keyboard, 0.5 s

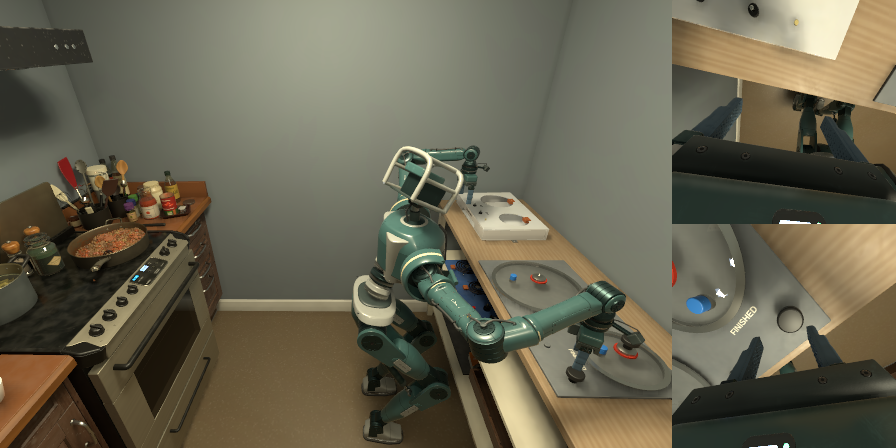R 638 769 648, 1 100 1, -56 1 -83, 62. L 597 666 1496, 0 100 0, -4 0 -100, 110. Base. Camera 857, -1 47 88, 100 2 0

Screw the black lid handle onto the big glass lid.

R> f3 s11 q1
